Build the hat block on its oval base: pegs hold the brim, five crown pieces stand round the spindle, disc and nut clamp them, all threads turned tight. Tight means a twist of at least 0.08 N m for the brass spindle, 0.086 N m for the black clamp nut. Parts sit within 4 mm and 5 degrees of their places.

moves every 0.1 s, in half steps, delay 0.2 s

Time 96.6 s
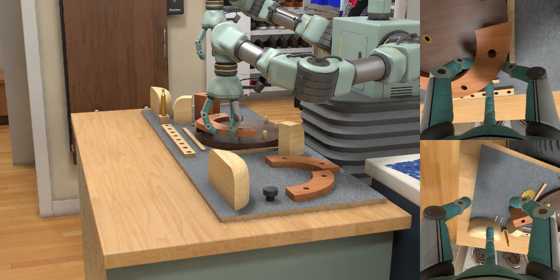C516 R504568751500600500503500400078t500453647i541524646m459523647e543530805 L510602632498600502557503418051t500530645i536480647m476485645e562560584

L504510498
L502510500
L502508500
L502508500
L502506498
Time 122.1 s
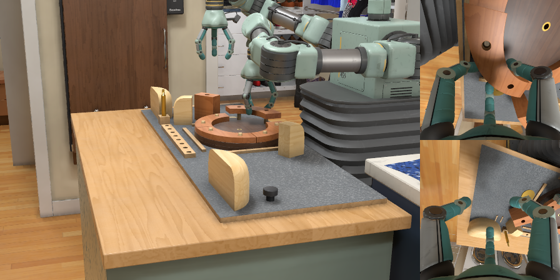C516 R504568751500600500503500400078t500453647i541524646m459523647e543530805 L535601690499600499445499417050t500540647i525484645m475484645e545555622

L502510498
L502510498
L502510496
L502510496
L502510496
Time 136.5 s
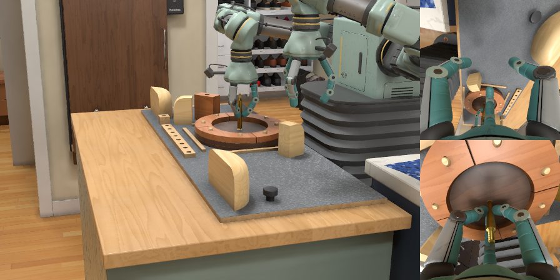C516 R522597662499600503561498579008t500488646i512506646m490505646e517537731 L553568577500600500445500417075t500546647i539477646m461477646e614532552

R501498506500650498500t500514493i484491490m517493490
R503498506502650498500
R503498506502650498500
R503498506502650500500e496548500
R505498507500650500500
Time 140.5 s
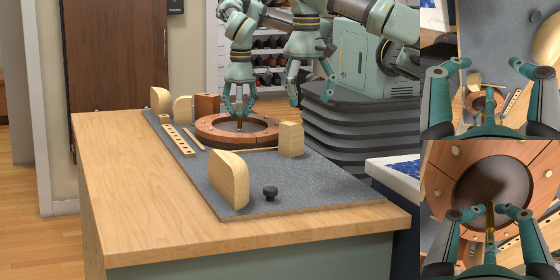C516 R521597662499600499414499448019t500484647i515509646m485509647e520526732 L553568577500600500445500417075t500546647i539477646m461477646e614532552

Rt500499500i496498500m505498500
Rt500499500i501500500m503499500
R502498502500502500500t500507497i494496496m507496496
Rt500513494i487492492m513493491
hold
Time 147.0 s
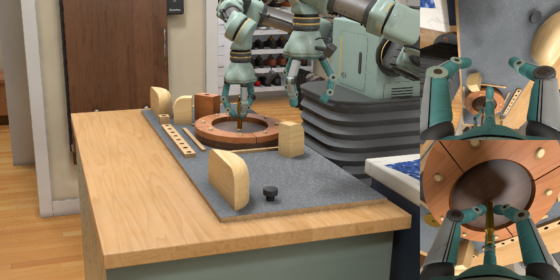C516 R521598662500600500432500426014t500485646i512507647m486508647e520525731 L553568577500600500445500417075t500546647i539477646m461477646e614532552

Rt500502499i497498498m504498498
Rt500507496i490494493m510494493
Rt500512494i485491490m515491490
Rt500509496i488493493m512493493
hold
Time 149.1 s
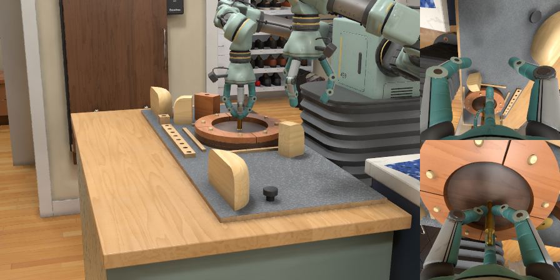C516 R521598662500600500510500600009t500487645i511505646m490507646e517534732 L553568577500600500445500417075t500546647i539477646m461477646e614532552

R502496500500656500500
R502496500500658500500
R502496500500658500500
R502496500500658502500
R502496500500656502500e495542493
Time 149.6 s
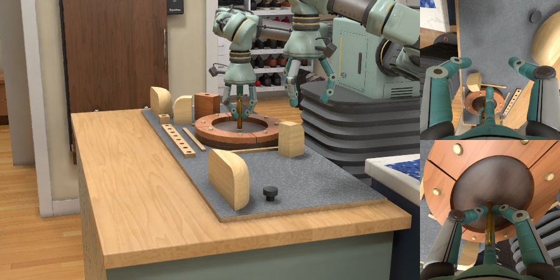C516 R521598662500600500597500525009t500487646i510506646m490507646e516541732 L553568577500600500445500417075t500546647i539477646m461477646e614532552

R502496502500656502500
R502496502500656500500
R502496502500658500500
R502496502500658500500
R502496502500656500500
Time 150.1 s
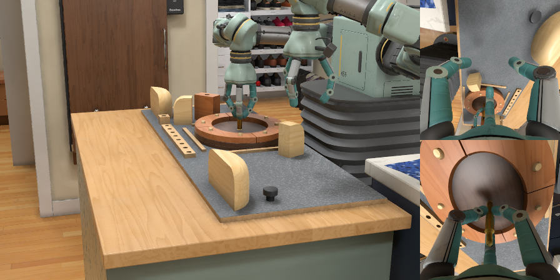C516 R522598662500600500574500433009t500487646i510505646m490506646e515547732 L553568577500600500445500417075t500546647i539477646m461477646e614532552

R502496502500628500500t500506497i491496495m508494495
R502496502500578500500t500501500i499500500m501500500
R502496502500508500500t500499500i501501500m499501500
R502498502500438500500t500497500i502501500m498501500
R502498502500390500500t500496499i503502499m497501499
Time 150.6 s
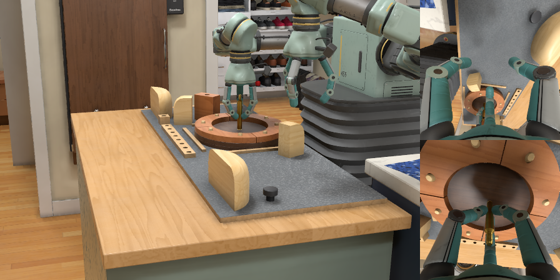C516 R521598662500600500495500400012t500486646i512506647m488508647e515554730 L553568577500600500445500417075t500546647i539477646m461477646e614532552

R502498502500364500500i503502500m497502500
R502498502498356500500t500498500i504502500m497502500
R502498502498354500500t500498500m497501500
R502498504498354500500t500498501i502501500m498501500e502474502
R502496504500356500500
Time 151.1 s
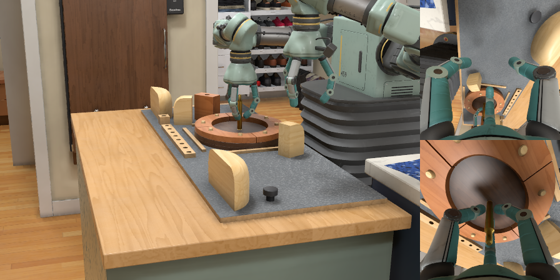C516 R522598662500600500567500425020t500482646i515509646m485509646e515548731 L553568577500600500445500417075t500546647i539477646m461477646e614532552

R502496504500356500500
R502496502500356500500i501501500
R502498502500354500500
R502498502500354500500
R502498502500354500500
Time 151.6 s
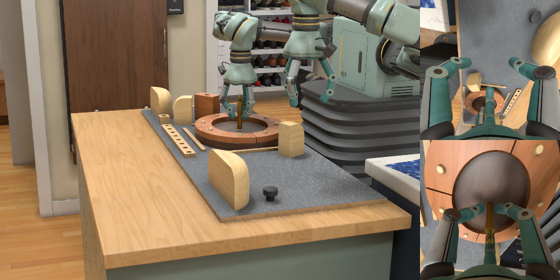C516 R521598662500600500598500518023t500480647i517510646m483510646e516542732 L553568577500600500445500417075t500546647i539477646m461477646e614532552

R502498502500354500500
R500496502498354500500
R502496502498354500500
R502496502498356500500e504486498
R502498504500356500500
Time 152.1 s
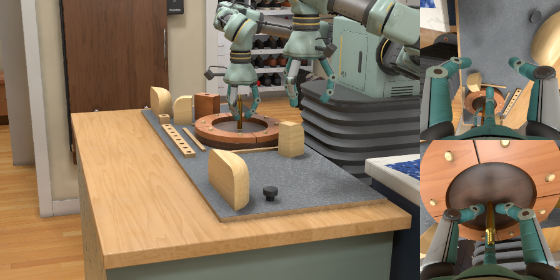C516 R521598662500600500535500594024t500480647i518510646m483510646e517535732 L553568577500600500445500417075t500546647i539477646m461477646e614532552

R502498502500356500500
R502498502500354500500
R502498502500354500500
R502496502500354500500
R502496504500354500500
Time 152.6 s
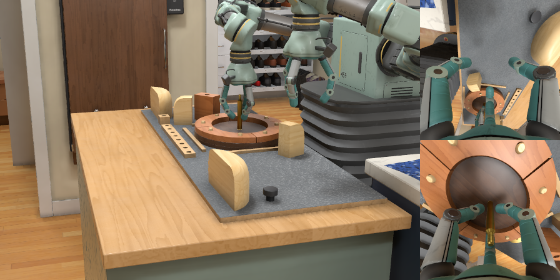C516 R522598662500600500430500572024t500480647i517510646m483510646e518530732 L553568577500600500445500417075t500546647i539477646m461477646e614532552

R502496502500354500500
R502498502498354500500
R502498502500354500500
R502498502500356500500t500505500i497498500m503498500
R502498504500356500500
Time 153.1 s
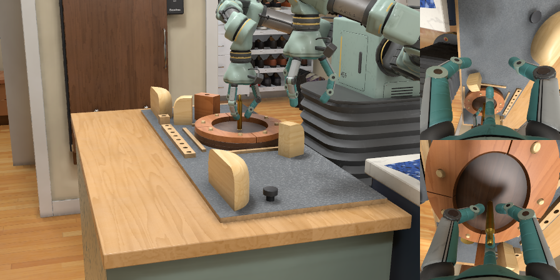C516 R521598662500600500403500477024t500480647i517510646m483510646e519527731 L553568577500600500445500417075t500546647i539477646m461477646e614532552

R502498502500382500500t500505500i496498500m503498500
R502498502500426500500t500505500i496498500m504498500
R502498502500470500500t500505500i496498500m503498500
Rt500500499i496498500m504498500
Rt500499499i496498500m499500500
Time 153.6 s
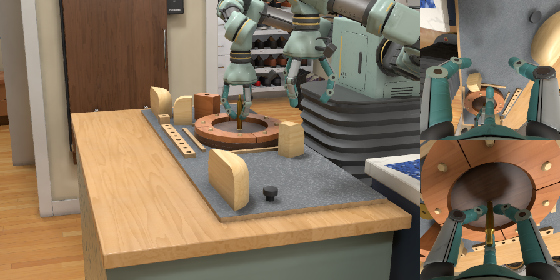C516 R522598662500600500442500419013t500487647i513507646m487508646e520525731 L553568577500600500445500417075t500546647i539477646m461477646e614532552

Rt500503499i499500499m501499499
Rt500509497i494496496m508496496
Rt500513495i489493493m514492493
R500496502500508500500
R500496502500550500500m512493493
R500496502500598500500e494518499
R502498502500636500500i489494494m511492493
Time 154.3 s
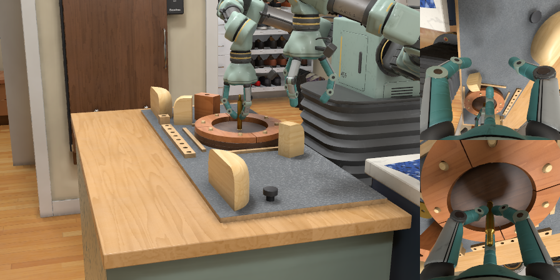C516 R522598662500600500441500420009t500488647i511506646m489507646e520525731 L553568577500600500445500417075t500546647i539477646m461477646e614532552

R502498502498650500500t500512494i486494492m512491492
R502496502500654500500t500513493i485493491m514490491
R502496502500656502500t500515492i483492489m515489489
R502496502500658500500
R502496502500658502500i483492490m515488490
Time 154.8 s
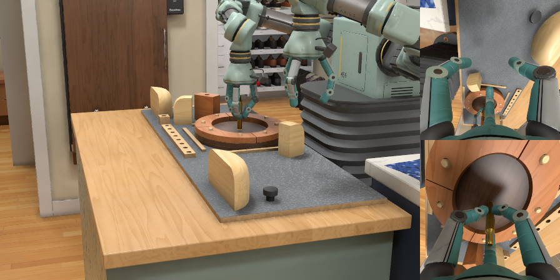C516 R521598662500600500401500489009t500488647i511505646m489507646e519528732 L553568577500600500445500417075t500546647i539477646m461477646e614532552

R502496502500656500500
R502496504500656500500
R502496502500656500500
R502496504500658502500
R504496502500658500500e494528497
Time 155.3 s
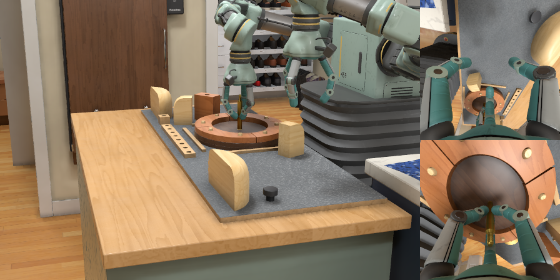C516 R521598662500600500446500584008t500489646i511506646m489507646e518531732 L553568577500600500445500417075t500546647i539477646m461477646e614532552

R504498502500658500500
R504498502500656500500
R504496502500656500500
R504496502500656500500e494532495
R504496502500656500500
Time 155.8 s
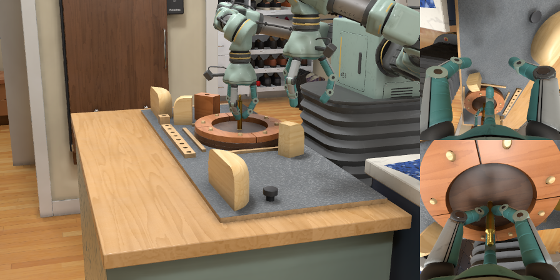C516 R521598662500600500552500586008t500489646i511506646m489507646e517536732 L553568577500600500445500417075t500546647i539477646m461477646e614532552

R504498502500656500500
R504496500500658500500
R504498500500658500500e495542489
R504498500500658500500
R502498500500656500500i483493490m514487490
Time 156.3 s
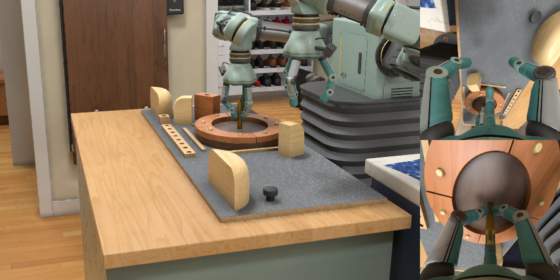C516 R521598662500600500598500481008t500489647i511505646m489507646e516544732 L553568577500600500445500417075t500546647i539477646m461477646e614532552

R502498500500656500500
R502496500500656500500
R502496500500648500500t500511495i487494493m511490493
R502496500500604500500t500504498i495498498m504497498
R502498500500546500500t500499500i501500500m499500500
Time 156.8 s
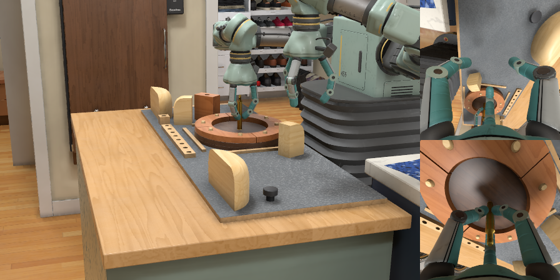C516 R521599662500600500527500404008t500489647i511506646m489507646e515552731 L553568577500600500445500417075t500546647i539477646m461477646e614532552

R502498502500470500500t500498500i502501500m498501500
R502498502500410500500t500498499i503502499m497502499
R502498502498370500500t500497500i503503500m497502500
R502498502498356500500t500494499i504503500m496502500
R502496502498352500500t500495500e502472502
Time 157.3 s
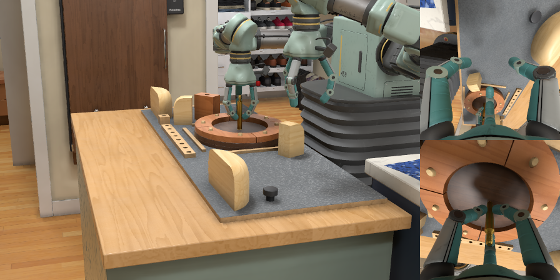C516 R521598662500600501513501401014t500485647i513506646m487508646e515552731 L553568577500600500445500417075t500546647i539477646m461477646e614532552

R502498504500352500500t500497500i502502501
R502498504500352500500
R500496504500352500500
R500496502500352500500
R502496502500350500500
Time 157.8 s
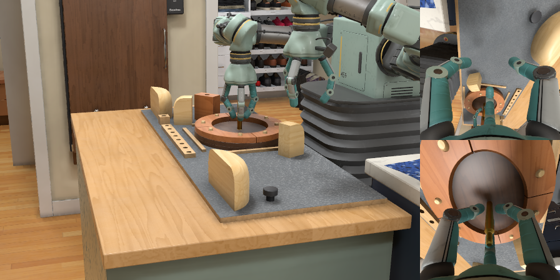C516 R521599662500600500592500461024t500480647i517510647m483510646e515545732 L553568577500600500445500417075t500546647i539477646m461477646e614532552

R502498502500350500500
R502498502498350500500
R502498504498352500500
R502498504500352500500
R502496504500352500500
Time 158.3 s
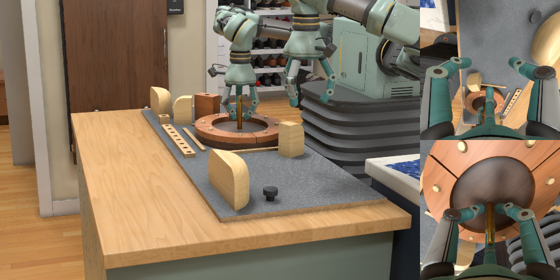C516 R521599662500600500573500569024t500480647i517510647m483510646e517537732 L553568577500600500445500417075t500546647i539477646m461477646e614532552

R502496502500352500500
R502498502500352500500e504486496
R502498502500352500500
R502498504500350500500
R500496502500350500500t500505500i496497500m503498500
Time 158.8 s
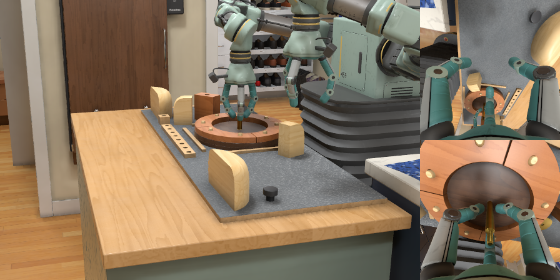C516 R521598662500600500487500599024t500480647i517510647m483510646e518532732 L553568577500600500445500417075t500546647i539477646m461477646e614532552

R502496502500350500500i495497500m504498500
R502498502500360500500t500505500i495497500
R502498502500402500500t500505500i495497500m504498500
Rt500505500i495497500m504498500
Rt500500499i497498499m504498500
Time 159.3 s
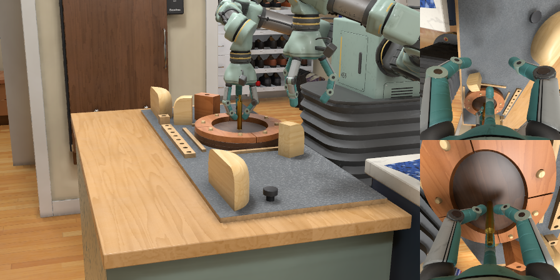C516 R521598662499600500405499530014t500485647i513507647m486508646e519528732 L553568577500600500445500417075t500546647i539477646m461477646e614532552

R502498504t500502499i497498498m501499499
Rt500508496i491494494m507496495
Rt500514494i485491491m513492492
Rt500516492i481489488m517490490
hold
R502496504500524500500
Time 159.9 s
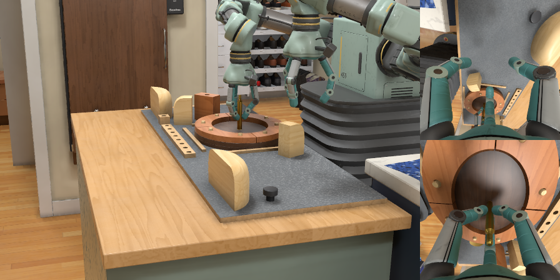C516 R521599662500600500401500517008t500488647i510506647m490506646e519528732 L553568577500600500445500417075t500546647i539477646m461477646e614532552

R502496504500562500500i482488488
R502496502500600500500
R502498502500622500500
R502498502498630500500
R502498502498632500500e492528501
R502496502500632500500
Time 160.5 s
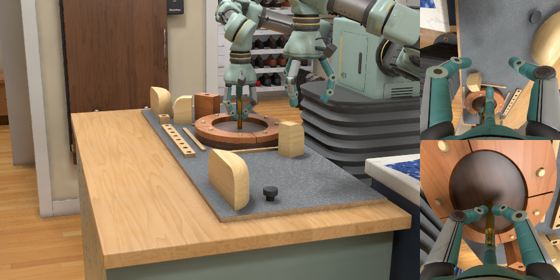C516 R521599662500600500424500565008t500488647i510506647m490506646e519530732 L553568577500600500445500417075t500546647i539477646m461477646e614532552

R502498502500630500500
R502496502500618500500
R502498502500596500500
R502496502500576500500
R502496502500564500500
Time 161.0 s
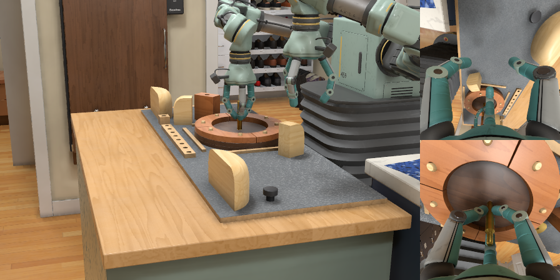C516 R521599662500600500503500600008t500488647i510506647m490506646e517534732 L553568577500600500445500417075t500546647i539477646m461477646e614532552

R502496502500560500500
R502498502500558500500
R502498502500558500500
R502496502500558502500
R502496502500558502500
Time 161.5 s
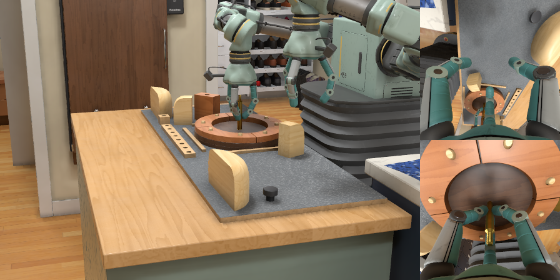C516 R521599662500600500544500590008t500488647i510506647m490506646e517536732 L553568577500600500445500417075t500546647i539477646m461477646e614532552

R502496502500558500500
R502496502500558500500
R500496502500558500500
R502496502500558500500
R502496502500558500500
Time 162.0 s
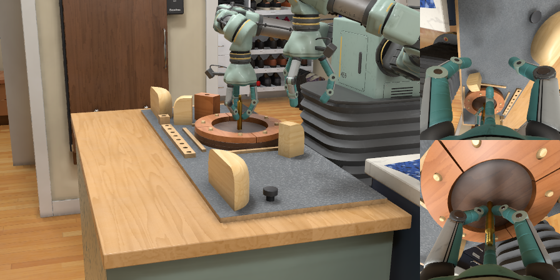C516 R521599662500600500579500562008t500488647i510506647m490507646e517538732 L553568577500600500445500417075t500546647i539477646m461477646e614532552

R502496502500558500500m515489489
R502496504500558500500
R502496504500558500500
R500496504500558500500i481491488m513488490
R500496504500560500500e498518500
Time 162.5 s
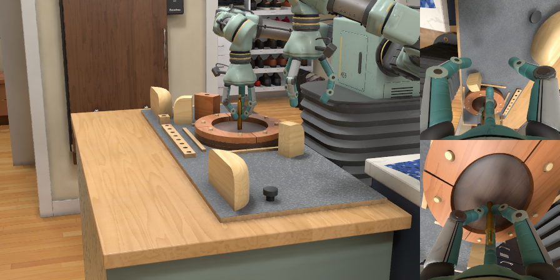C516 R521599662500600500596500529008t500488647i511504647m491507646e516540732 L553568577500600500445500417075t500546647i539477646m461477646e614532552

R500496504500560500500i480492488m512486490
R502496502500552500500
R502496502500540500500i480493488m511484490
R502496502500528502500i480494489m511483490
R502496502500522500500i479495489
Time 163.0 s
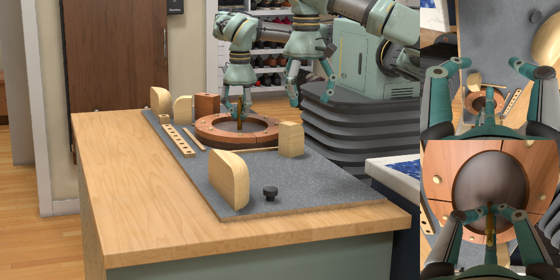C516 R521599662501600500599499488008t500488646i511503647m492509646e516543732 L553568577500600500445500417075t500546647i539477646m461477646e614533552

R502498502500498500500
Ri479496489m510482490
hold
Rt501514492i478497488m510481489
hold
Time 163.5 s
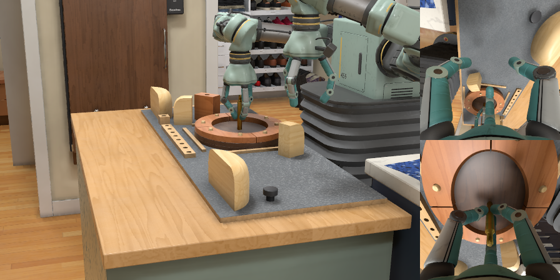C516 R521599662500600500598500478008t500488647i511503647m492509646e516543732 L553568577500600500445500417075t500546647i539477646m461477646e614533552

R502498502500502500500t501514492i478498488m509480489
R502498502500512500500
R502496502500526500500
R502496502500526500500
Rt501514493i478499489m510479490
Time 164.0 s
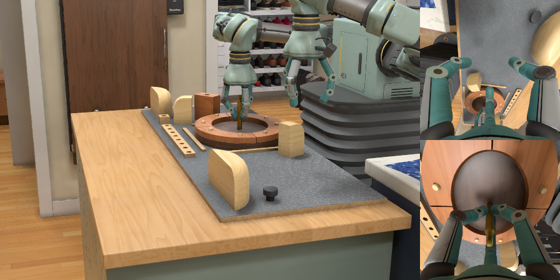C516 R521599662500600500597500477008t500488646i511503646m491509646e516543732 L553568577500600500445500417075t500546647i539477646m461477646e614533552

Rt501514492m510479489
Rt501514492i478500489
Rt501515493
Rt501515492i478501489
Rt501508496i488500494m507489494
Rt500501500i499500500m501499500
Rt500499500i501501500m499500500
Rt500497500i502501500m497500500
Rt500496499i502502499m496501499
Rt500493499i507505499m493503500
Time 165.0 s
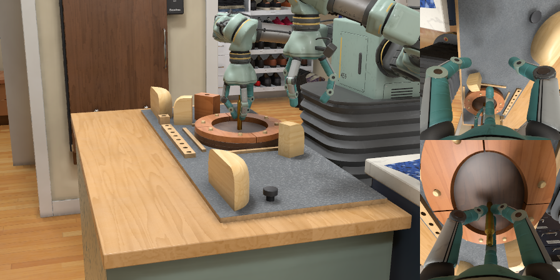C516 R521599662501600501595500468012t500486647i512503647m489510646e516544732 L553568577500600500445500417075t500546647i539477646m461477646e614533552

R502498502t500494500i508507500m494502501
Ri505506500
hold
Ri500501500
R502490502m499499500
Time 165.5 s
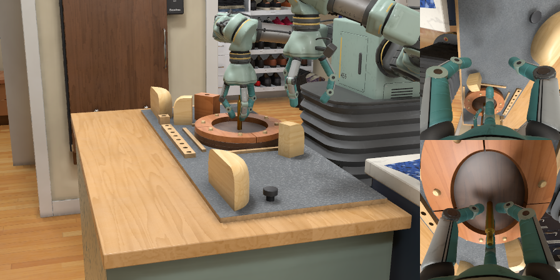C516 R521599662501600500595500468027t500479646i519510646m482512647e516544732 L553568577500600500445500417075t500546647i539477646m461477646e614533552

R502470502
R502446502
R502422502
R502412504
R502414502
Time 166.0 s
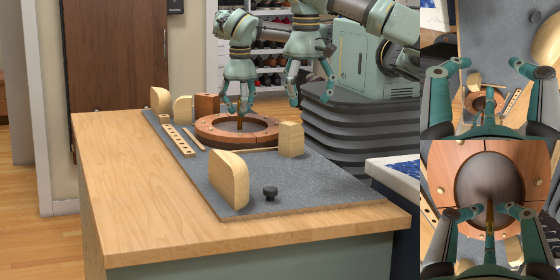C516 R521594662500600500595500468028t500478647i519511646m481511647e516541732 L553568577500600500445500417075t500546647i539477646m461477646e614533552

R495430510t500492500i506504500m493504500
R480450520498496500500t500484500i513508500m486508500
R457468544500492500500t500484500i514508500m485509500
R427482569498486500500m490506500
R402494593500480500500
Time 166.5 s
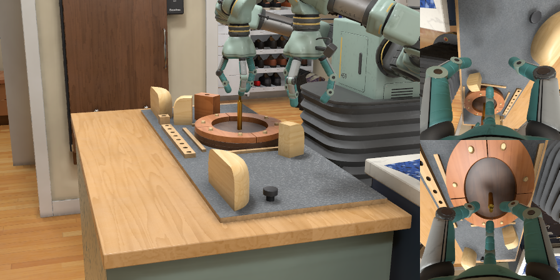C516 R520579663501600500595499469048t500467647i527516646m473516647e518530733 L553568577500600500445500417075t500546647i539477646m461477646e614533552

R385502607498476500500
R378510612500476502500t500499500
R376516614500476502500
R382522609500476502500
R393528600500478502500
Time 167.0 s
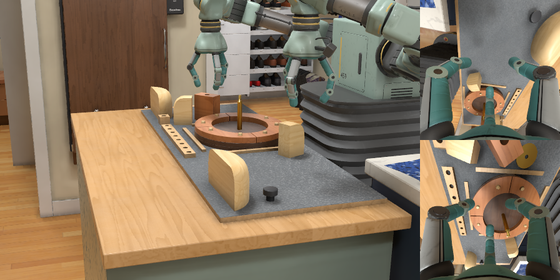C516 R498579682501600499598499482064t500460647i534520646m465520647e518529748 L553568577500600500445500417075t500546647i539477646m461477646e614533552

R413530584500482502500
R437534562500486502500
R462528538
R482518518
hold
